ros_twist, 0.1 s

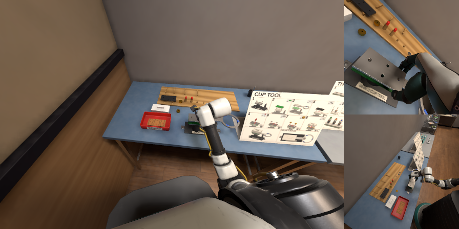R 426 -330 118, -3 -7 -100, 93 -37 0, 50, tips 15 13 124, 24 78 125, 6 78 126, -10 42 56, -22 42 51. Base. Head -15 50. Camera 66 -24 663, 62 -17 -77, -26 -97 0

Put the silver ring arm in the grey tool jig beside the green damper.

twist: {linear: {x: 0.000, y: 0.000, z: -0.015}, angular: {x: 0.00, y: 0.00, z: 0.00}}
gripper: {position: 0.035}
thumb: {thumb_x: 0.000, thumb_y: 0.000, thumb_z: 0.000}
index: {index_x: 0.000, index_y: 0.000, index_z: 0.000}
middle: {middle_x: 0.000, middle_y: 0.000, middle_z: 0.000}
ring: {ring_x: 0.000, ring_y: 0.000, ring_z: 0.000}
little: {little_x: 0.000, little_y: 0.000, little_z: 0.000}
cmd_vel: {linear: {x: 0.000, y: 0.000}, angular: {z: 0.00}}
head: {pan: 0.00, tilt: 0.00}
